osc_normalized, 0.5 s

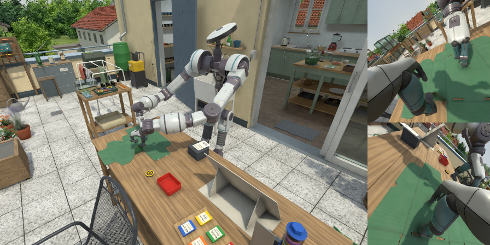R 650 -272 23, 9 -4 -100, 37 93 0, 50, tips 22 9 154, 20 105 154, 9 54 89. L 803 -136 70, 4 -12 -99, -27 95 -12, 24, tips 25 -28 130, 25 -91 135, 8 -55 93. Base. Camera 1407 971 934, -62 -62 -49, -70 72 -2

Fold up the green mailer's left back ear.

[0.000, 0.000, 0.000, 0.000, 0.000, 0.000, 0.45, -0.002, -0.034, -0.002, -0.004, 0.046, 0.004, 0.000, 0.007, -0.038, -0.034, -0.291, -0.135, 0.000, 0.000, 0.000, 0.50, -0.004, 0.030, 0.021, 0.000, 0.000, 0.000, 0.000, 0.000, 0.000, 0.000, 0.000, 0.000]
